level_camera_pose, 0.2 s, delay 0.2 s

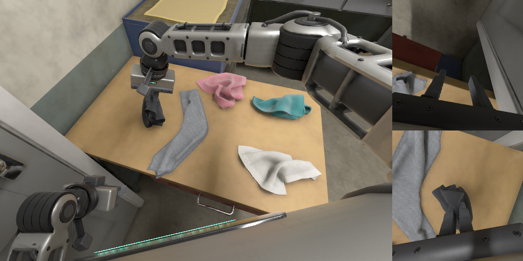R -141 417 370, -26 97 -2, -96 -26 -8, 8. L -236 507 128, 4 91 41, -100 0 9, 46. Base. Head -12 57. Camera 1340, 0 84 54, 100 0 0
R465604343474597498404474492008 L441627282504591541400500509046 B500500500 E500500

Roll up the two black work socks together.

R460608342479598499402479492005 E501500
